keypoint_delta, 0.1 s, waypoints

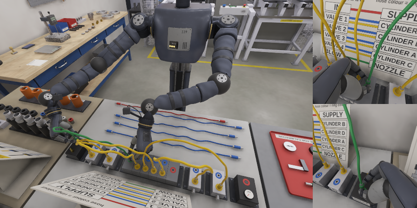R -408 589 390, 62 78 -8, -21 6 -98, 2, tips 14 34 124, 16 57 125, 7 45 63, -11 43 56, -22 42 51. L -135 588 297, -59 79 -18, -36 -7 93, 2, tips 14 -34 124, 16 -57 125, 6 -45 63, -10 -43 56, -22 -42 51. Base. Camera 674, -3 70 72, 100 4 0

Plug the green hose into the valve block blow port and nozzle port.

R499506500501499495503498504t502512496i502489496m500500500r500500500l501499501 L500505501502500496498500504t502488497i502512496m500501501r500500500l500500500 B500500500
